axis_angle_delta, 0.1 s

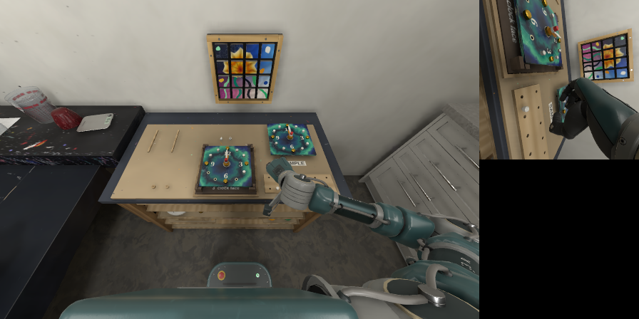R 445 -164 911, 35 -44 -83, 81 59 4, 15, tips 17 26 106, 17 68 107, 7 44 74, -10 40 66, -22 39 59. Base. Head 0 54. Camera 126 -4 1454, 59 0 -81, 0 -100 0

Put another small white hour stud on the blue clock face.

position: -0.7 0.1 -0.2; rotation: 0.76 0.41 -0.50 9.9; thumb: 0.0 0.0 0.0; index: 0.0 -0.1 0.0; middle: 0.0 0.0 0.0; ring: 0.0 0.0 0.0; little: 0.0 0.0 0.0
base: 0.0 0.0 0.0
